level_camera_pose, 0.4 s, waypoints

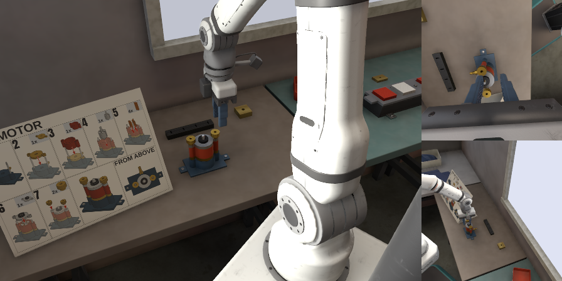R 10 521 701, 0 100 0, 30 0 -95, 31. Camera 698, -2 65 76, 100 3 0
R502630425500600500530500405031

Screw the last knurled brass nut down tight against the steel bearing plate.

R506622418500600500530500405031
